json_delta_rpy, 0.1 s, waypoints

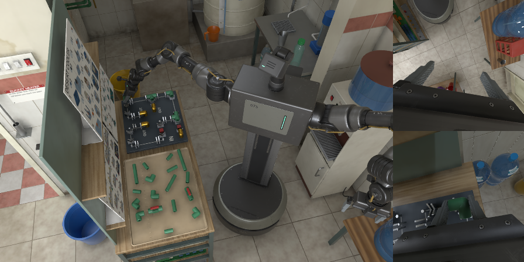R -2 -909 83, 31 -43 -85, -82 -58 0, 44. L 419 446 399, 0 0 -100, 0 100 0, 110. Camera 1038 71 1549, -53 -25 -81, -38 92 -3

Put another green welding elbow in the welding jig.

{"right": {"position": {"x": -1.0, "y": 0.7, "z": -2.1}, "rotation": {"roll": 0.0, "pitch": 0.1, "yaw": 0.1}, "grip": 0.33}, "left": {"position": {"x": 0.1, "y": 0.0, "z": -0.5}}}
